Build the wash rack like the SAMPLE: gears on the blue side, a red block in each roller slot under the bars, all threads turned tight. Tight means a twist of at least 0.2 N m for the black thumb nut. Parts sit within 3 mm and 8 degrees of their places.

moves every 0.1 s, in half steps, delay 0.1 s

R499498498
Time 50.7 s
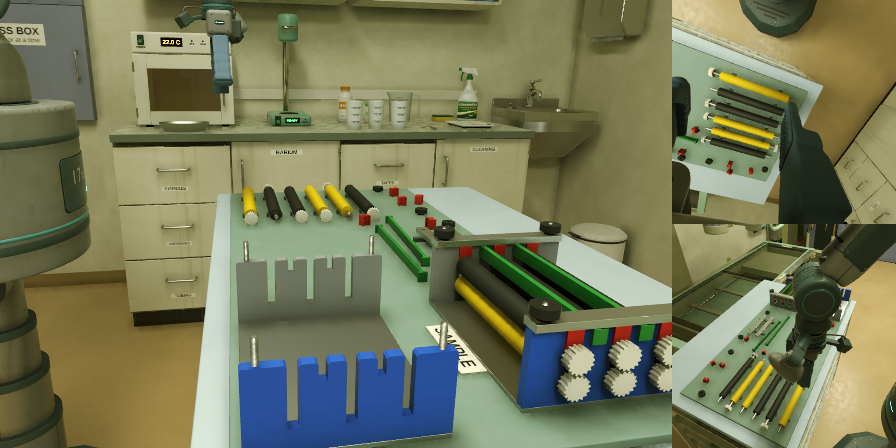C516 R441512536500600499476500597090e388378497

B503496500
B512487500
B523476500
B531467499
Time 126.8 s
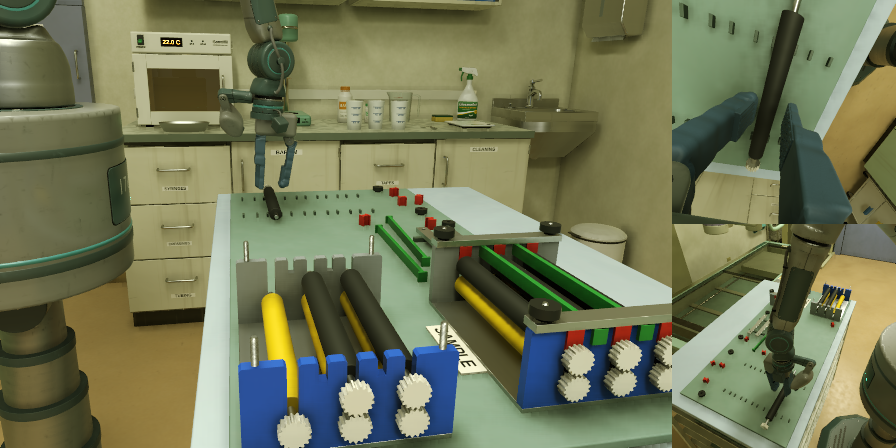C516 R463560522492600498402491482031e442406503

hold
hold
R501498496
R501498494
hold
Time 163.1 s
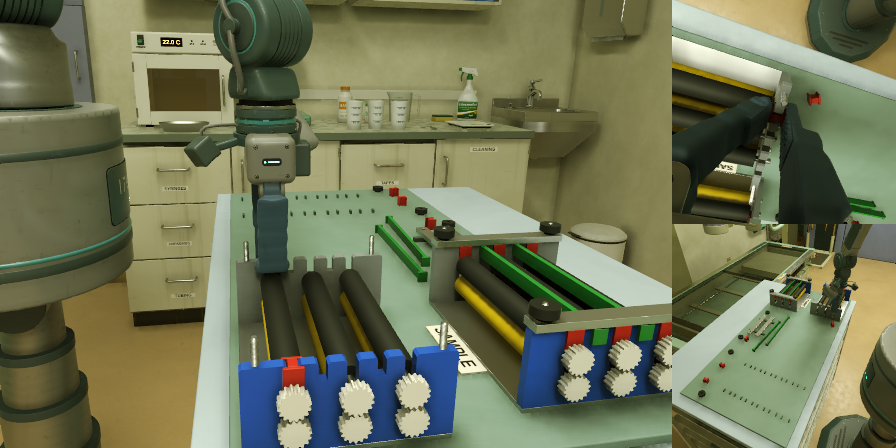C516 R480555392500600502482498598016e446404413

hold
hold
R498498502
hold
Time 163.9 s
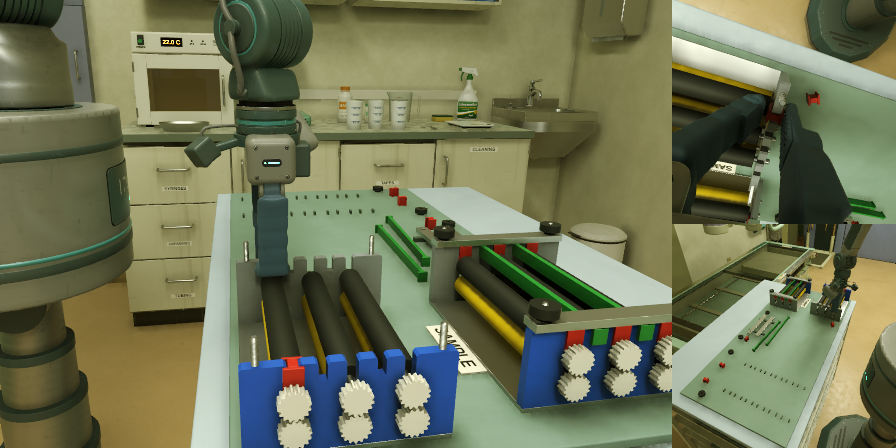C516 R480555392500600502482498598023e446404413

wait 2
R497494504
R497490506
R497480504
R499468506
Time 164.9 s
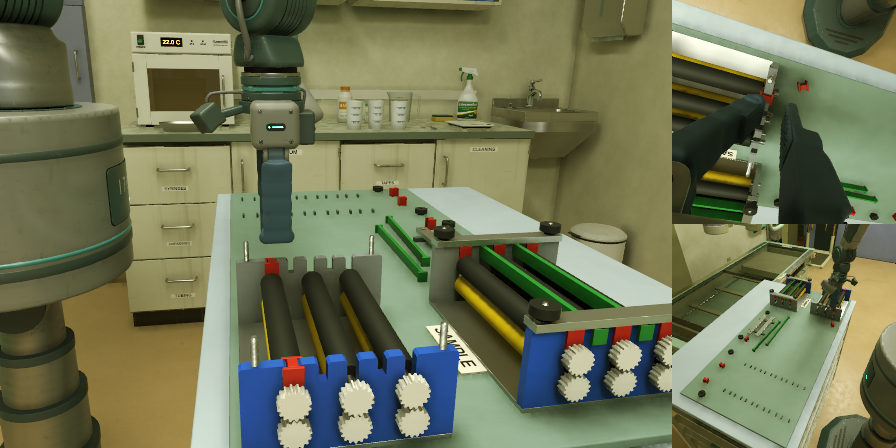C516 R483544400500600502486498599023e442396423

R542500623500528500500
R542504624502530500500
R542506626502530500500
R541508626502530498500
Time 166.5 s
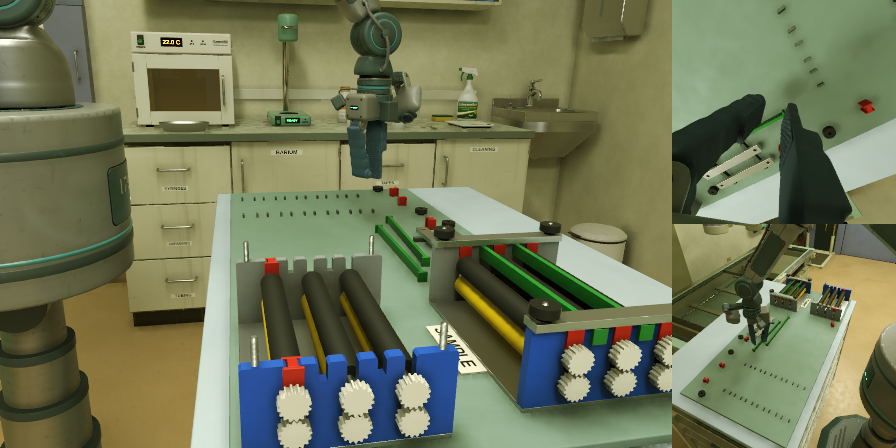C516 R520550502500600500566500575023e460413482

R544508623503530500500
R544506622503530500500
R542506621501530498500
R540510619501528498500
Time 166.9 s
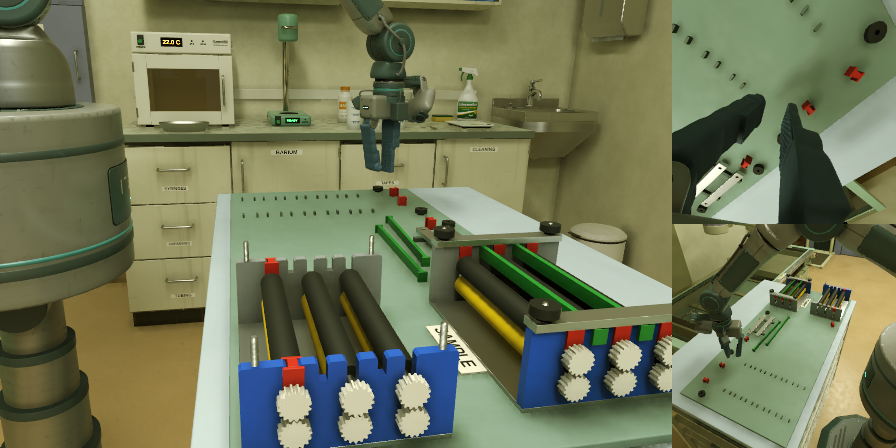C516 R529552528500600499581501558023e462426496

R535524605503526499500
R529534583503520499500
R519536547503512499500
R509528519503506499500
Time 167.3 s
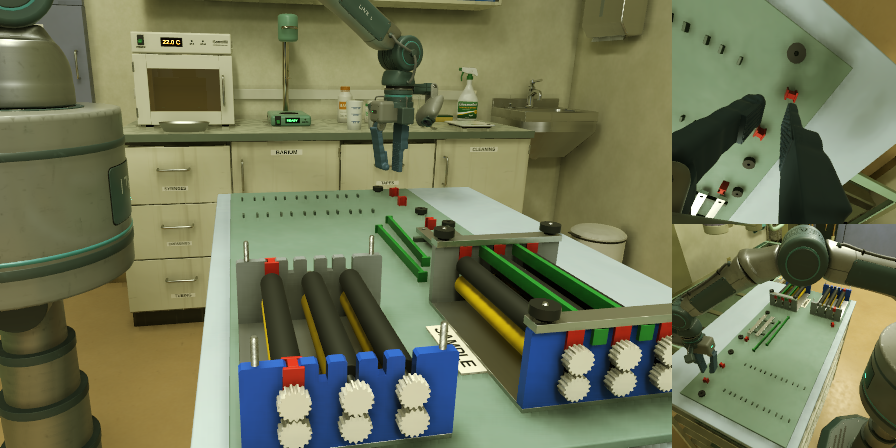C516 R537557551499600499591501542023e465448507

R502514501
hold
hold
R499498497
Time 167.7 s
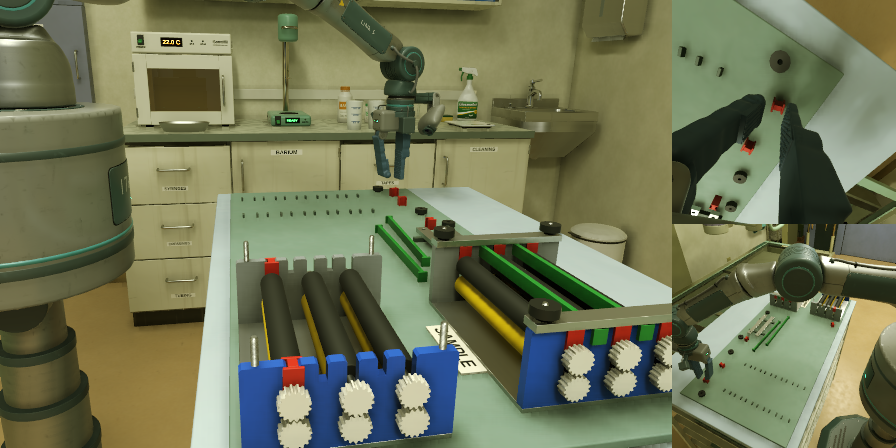C516 R538561554500600500592500539023e465454508

hold
hold
hold
hold
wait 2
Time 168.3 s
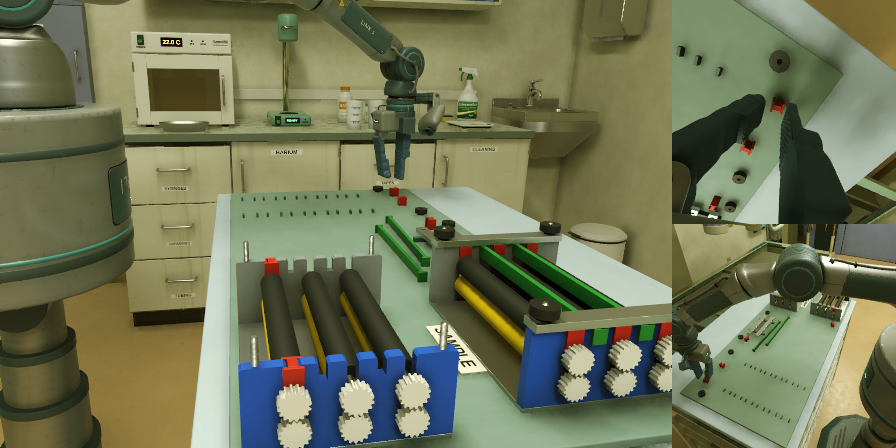C516 R538561554500600500592500539023e465455508

R497496497
R496496494
hold
R498496495
hold
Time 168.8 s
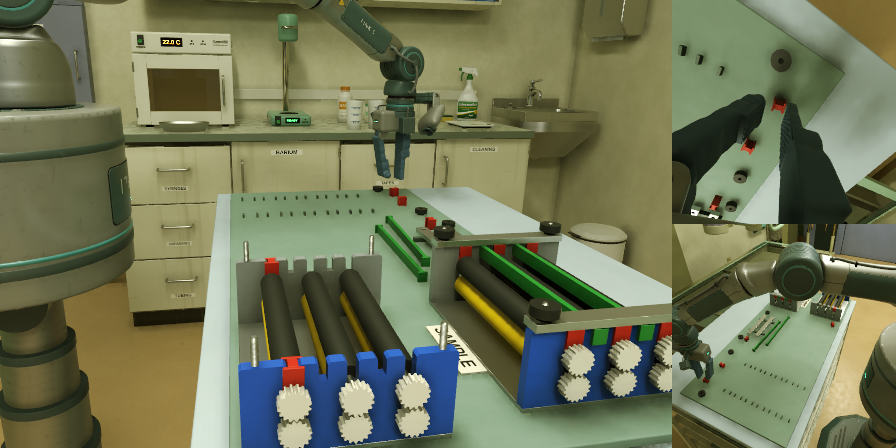C516 R538561554500600500592500539023e465454508

hold
R501504498
R503512497
R502526496
R502532496
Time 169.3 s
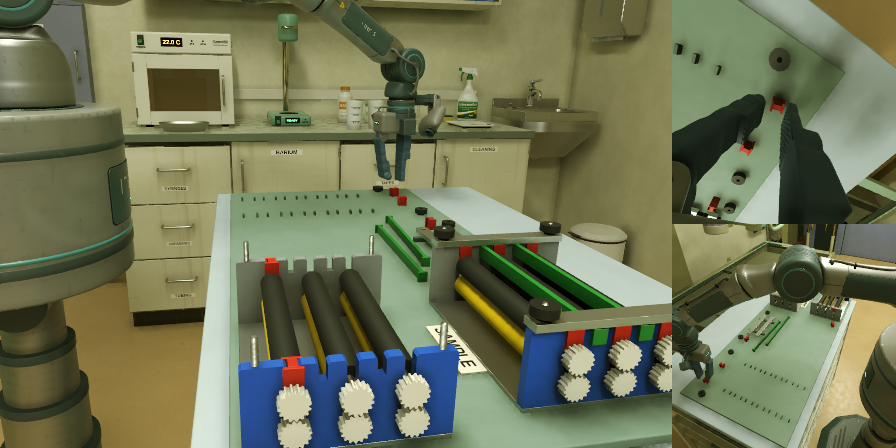C516 R539563554500600500592500539023e466456508

R499530497
R499518497
R495508496
hold
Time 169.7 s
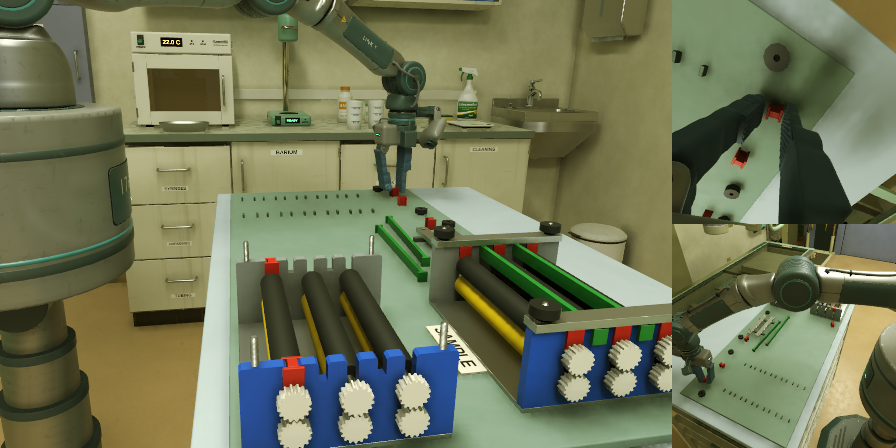C516 R539569554500600500592500539023e466462508

R495498496
hold
R496496498500500500489
hold
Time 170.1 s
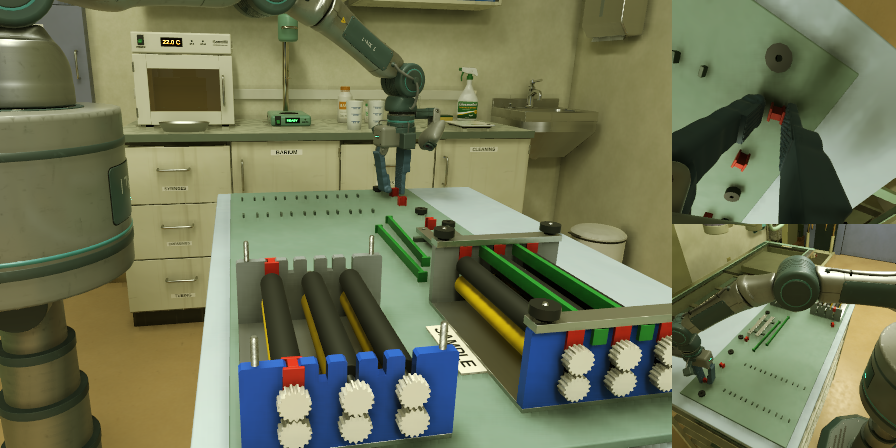C516 R539570553500600500592500539023e466462508

hold
R497498497501500498493
hold
R497498497500500500500
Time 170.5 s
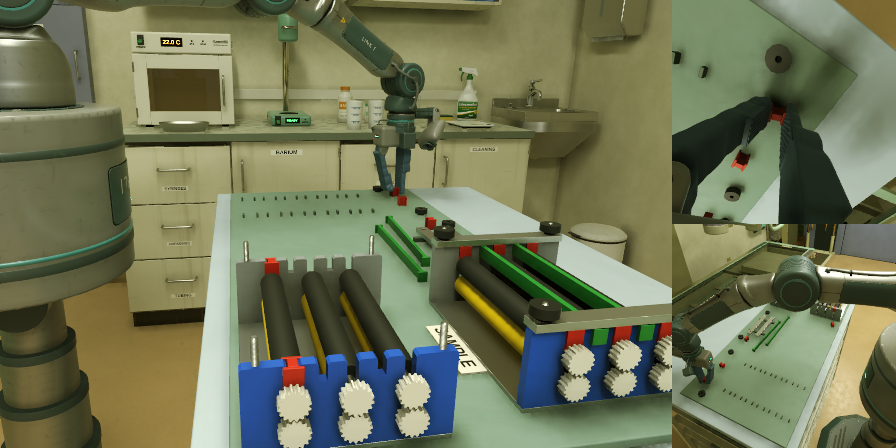C516 R539570554500600500592500539016e466461509

R497498497499500502504
hold
hold
hold
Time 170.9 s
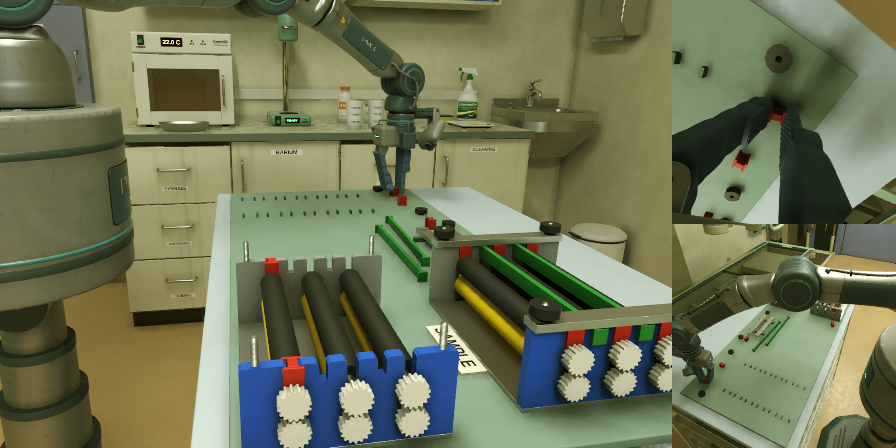C516 R539570554500600500592501539016e466462509

hold
hold
R497484497
R497468492
R496450468501496498500
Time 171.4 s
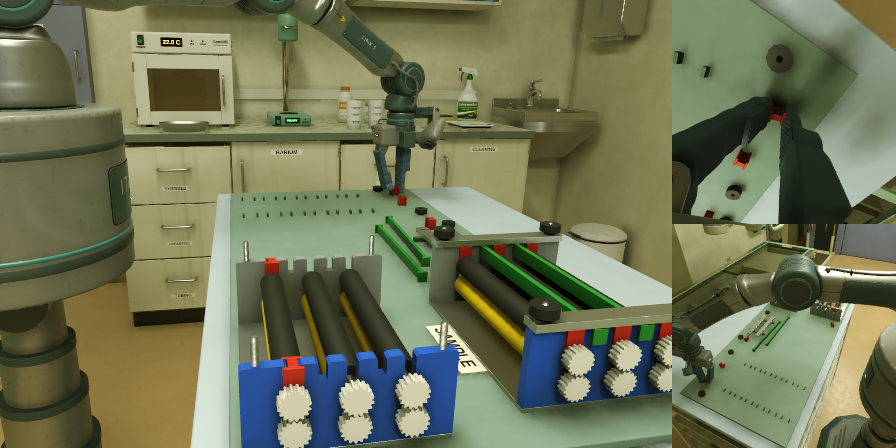C516 R539568553500600500592500539016e466461508

R491444435501490498500
R486452402500484500500
R484468381499480502500
R484480371500478500500
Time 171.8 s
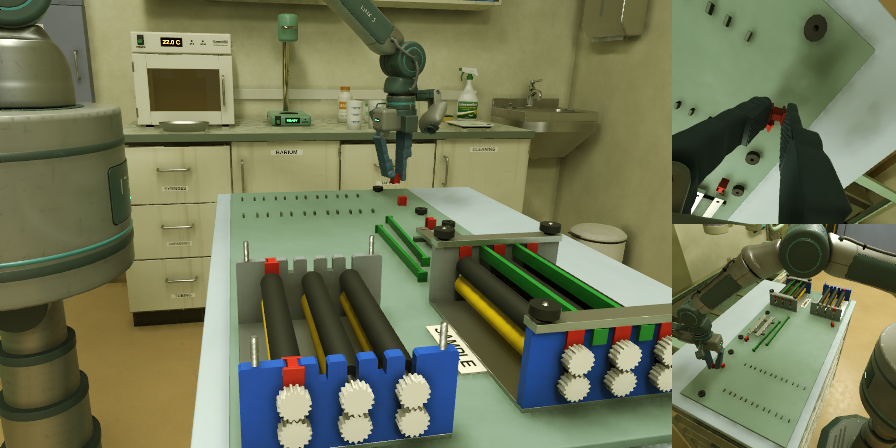C516 R537558535501600500587499549016e466438499

R483482369500476500500
R481484369497476501500
R482486368497476501500
R483486368498476499500
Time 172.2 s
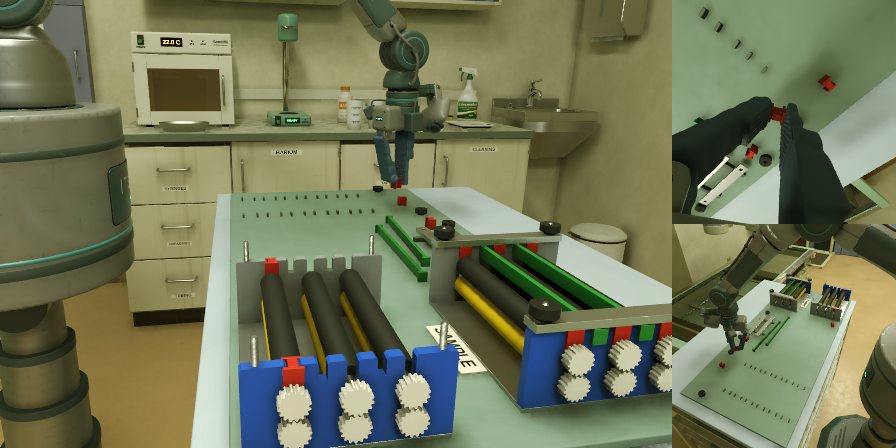C516 R533555507501600501577499564016e466424484

R482484370500476500500
R484484371499476501500
R484486370499478501500
R483486371499478499500
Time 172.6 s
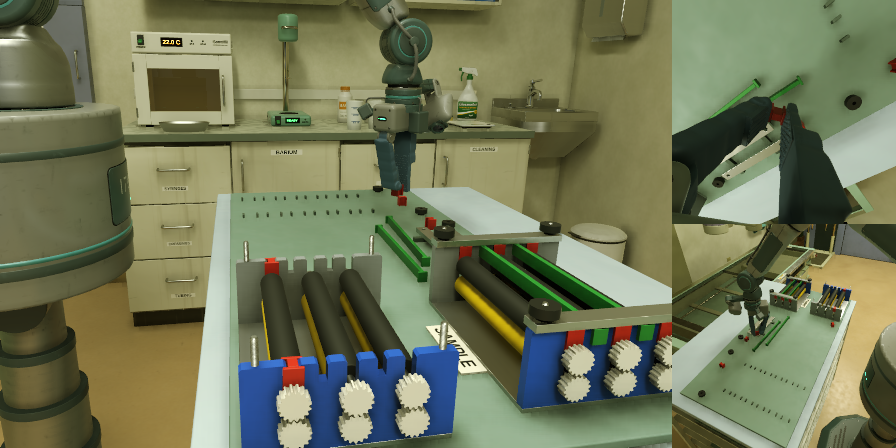C516 R530552479501600501565498576016e466416468

R482486370499476498500
R483484370497476500500
R483486371498476501500
R483484372498476501500
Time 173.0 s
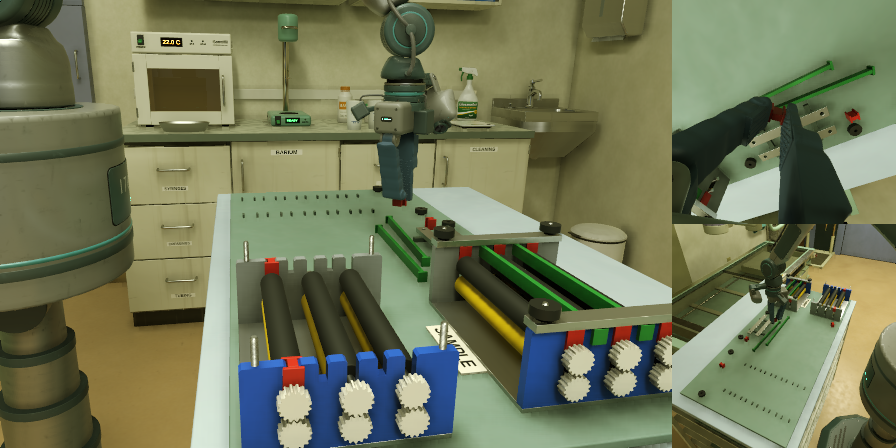C516 R527550455501600502552498585016e464412456

R481486371500476500500
R481484372499476498500
R483484373497476499500
R482484373498478501500
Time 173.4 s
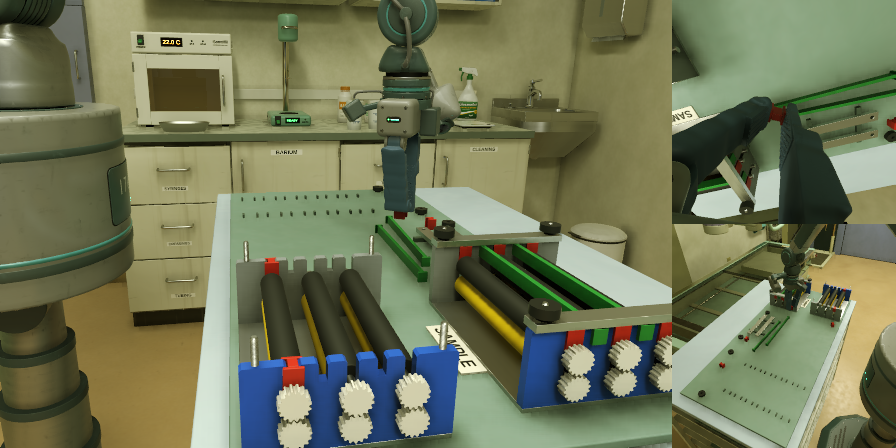C516 R523547427501600503536497593016e461410440

R482486374498478501500
R481486373498476501500
R482484372498476501500
R482484373498476500500
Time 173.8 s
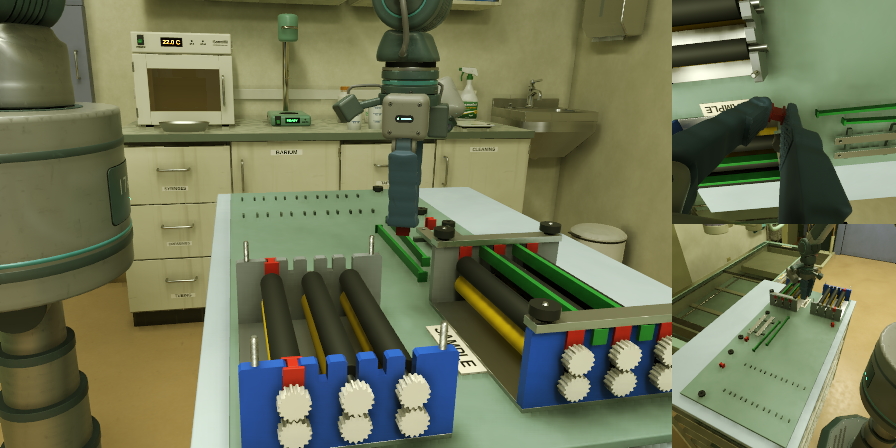C516 R519544396500600503517497599016e457412421

R482484373498476500500
R482484373498476500500
R482484373500476498500
R482486373500476498500
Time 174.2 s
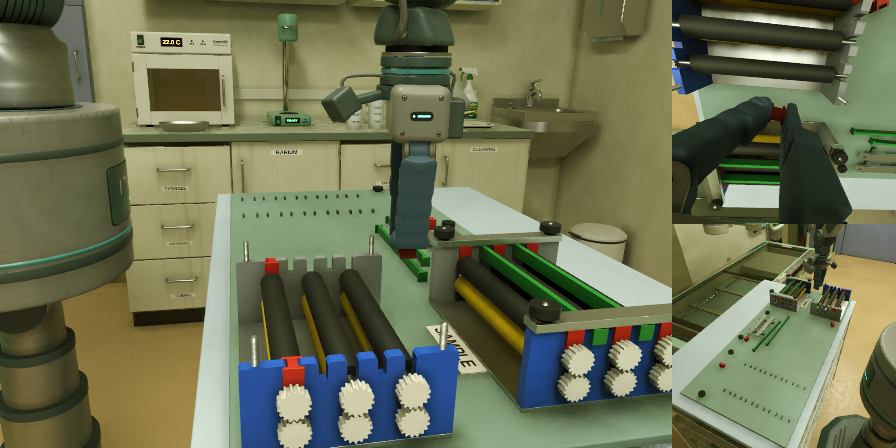C516 R516542372500600503501497600016e454415411

R481488376498478500500
R482502389498480500500
R487518409498484500500
R492526445
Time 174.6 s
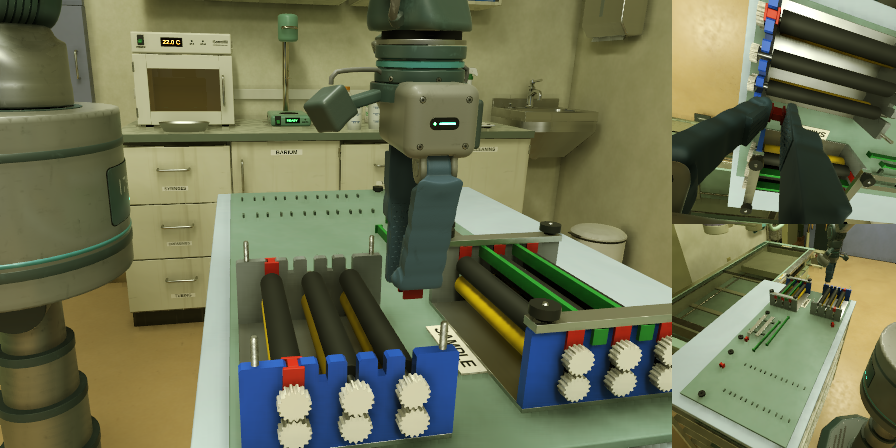C516 R512543344500600504484496599016e451427395

R495524477498496500500
R496514497
R498502502
hold
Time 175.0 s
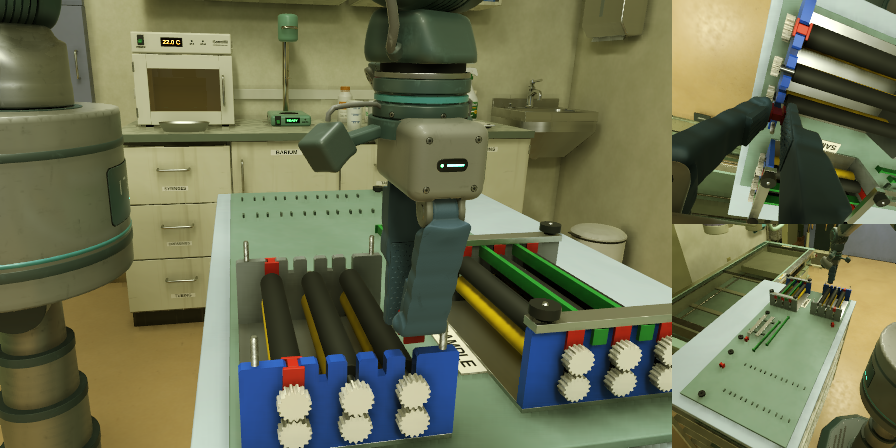C516 R512547341500600503482497598016e451431393

hold
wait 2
R497498504
R497498508
hold
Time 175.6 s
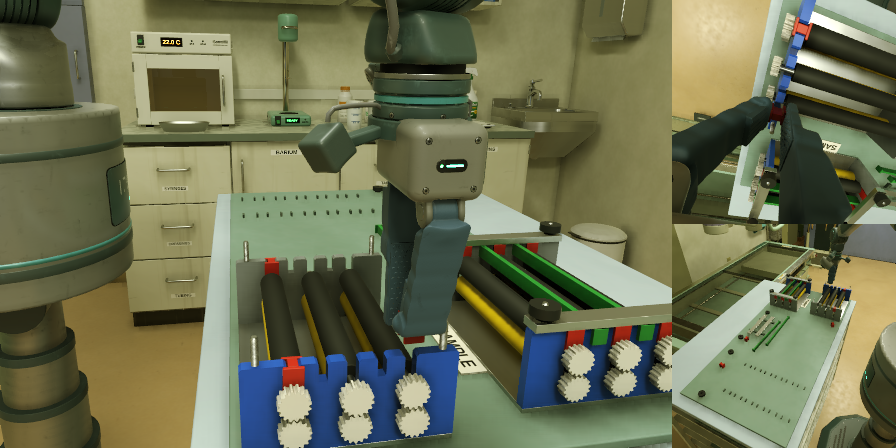C516 R512547341500600503482497598016e451431393

hold
hold
hold
R498500500
R498504500
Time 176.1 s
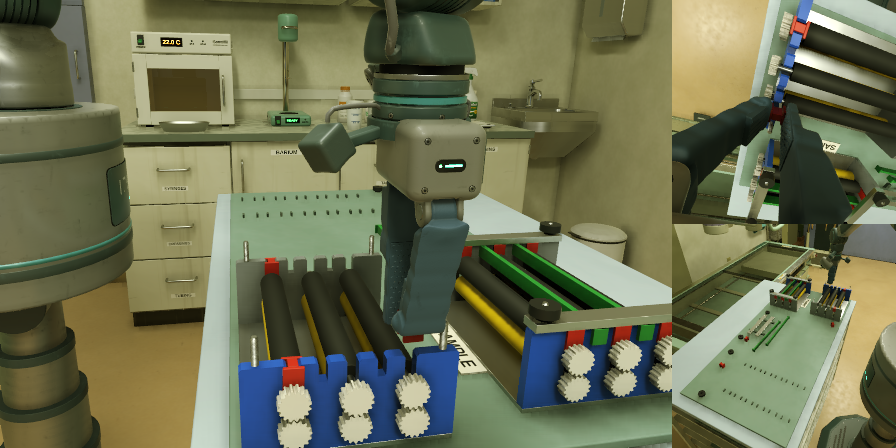C516 R512547342500600503482497598016e451431393

R498506500
R498506500
R498504502
R498504502
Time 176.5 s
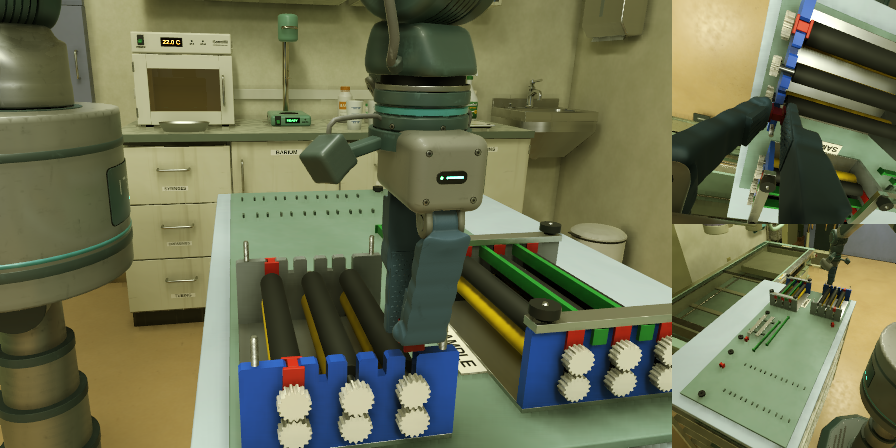C516 R512549341500600503482497598016e452432393

R498506502
R498508502
R498508502500500500500
R497508504
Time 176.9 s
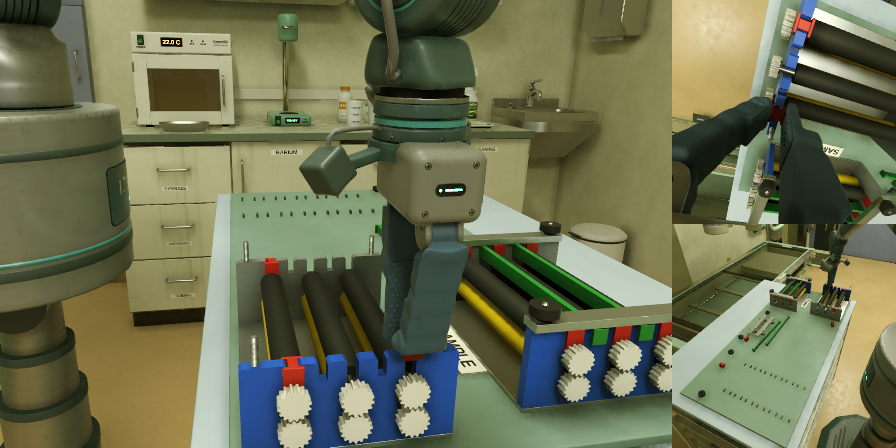C516 R512550341500600503482497598016e452433392

R499512504
R498508502
R498508502
R498506502
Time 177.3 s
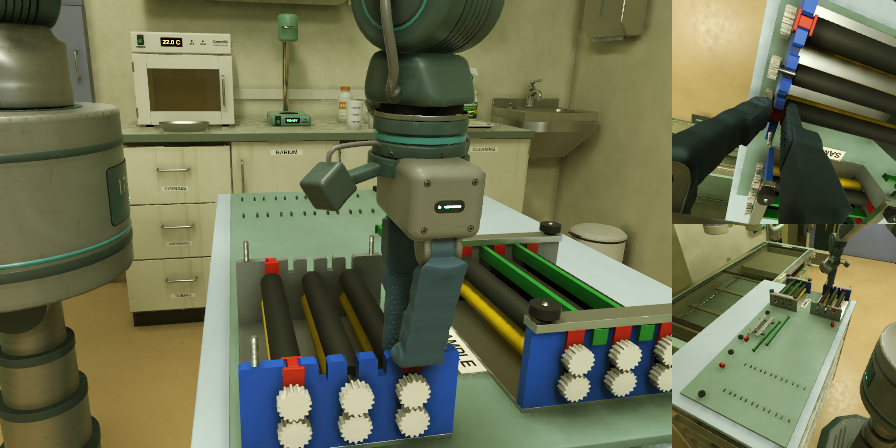C516 R512553341499600503482497598016e452435392

R498502502
hold
hold
R497496504500500500510
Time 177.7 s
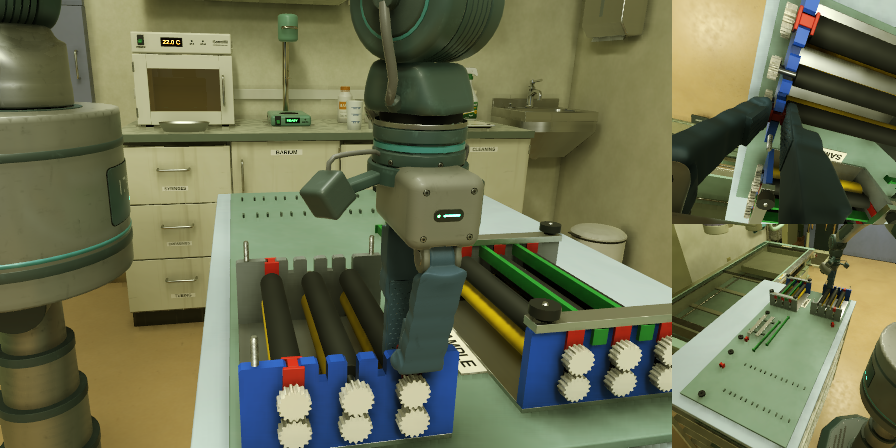C516 R512554341499600503482497598016e453436392

R497496504500500500507
hold
hold
hold
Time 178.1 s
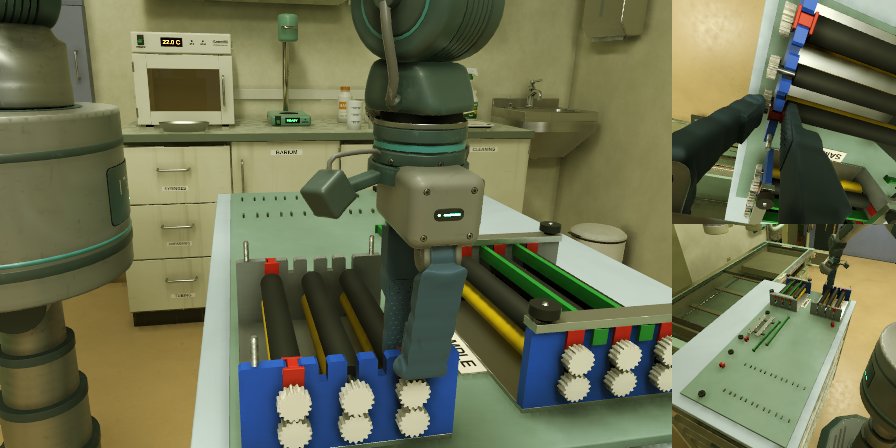C516 R512554342499600503482496598023e453436392

hold
hold
hold
R497494504
R497490506
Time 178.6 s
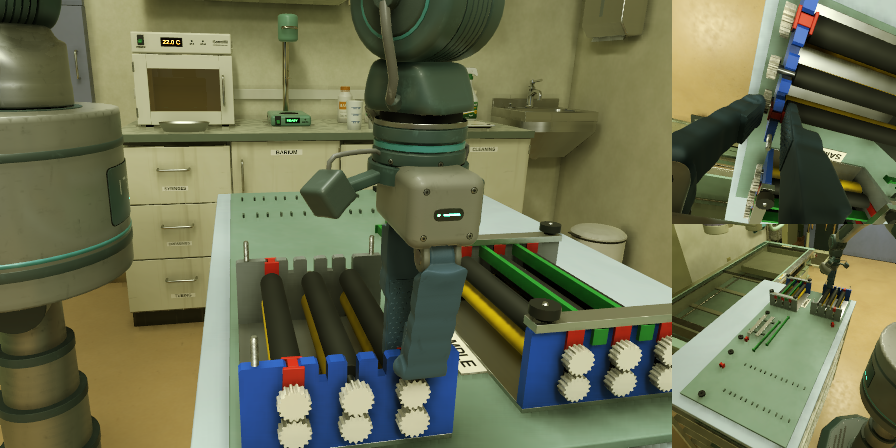C516 R512554342499600504482496598023e453435392

R497480506
R497466506
R500440514500504500500
R503422533500508500500
